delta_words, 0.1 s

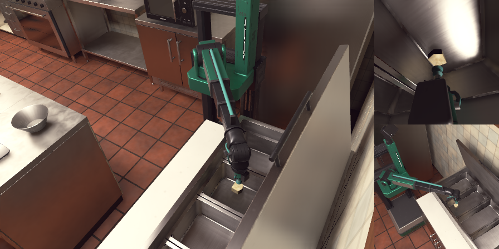R 114 1049 693, 0 100 0, -75 0 -66, 40. Camera 1121, -7 70 71, 99 10 0

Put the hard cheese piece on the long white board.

R up 1 tipaway 0
